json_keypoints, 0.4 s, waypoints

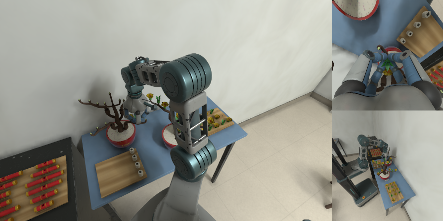R 483 -179 205, 8 2 -100, 47 88 6, 9, tips 0 -14 157, 13 0 157, 0 14 158, -15 0 157. Base. Head -45 44. Camera -2 105 789, 51 -51 -69, -71 -71 0
{"arm": {"points": [473.8, -182.0, 324.7, 476.5, -191.8, 204.3, 490.1, -166.3, 206.0], "thumb": [0.0, -14.0, 157.2], "index": [13.3, 0.0, 157.0], "middle": [0.0, 13.9, 158.0], "ring": [-15.3, 0.0, 156.5]}, "base": [0.0, 0.0, 0.000], "head": [-0.787, 0.767]}

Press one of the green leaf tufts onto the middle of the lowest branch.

{"arm": {"points": [473.6, -182.0, 323.2, 474.0, -196.3, 202.5, 492.4, -161.8, 204.8], "thumb": [0.0, -20.1, 157.5], "index": [19.3, 0.0, 157.1], "middle": [0.0, 19.9, 158.0], "ring": [-21.3, 0.0, 156.7]}}
